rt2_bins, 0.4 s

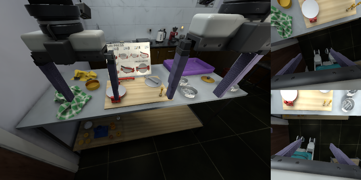R 327 -176 315, 0 0 -100, 0 -100 0, 128. L 354 115 290, 0 0 -100, 0 -100 0, 128. Base. Camera 153 -3 483, 75 -4 -66, -5 -100 0

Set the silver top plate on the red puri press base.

0 128 127 128 128 128 128 0 128 127 128 128 128 128 0 165 125 92
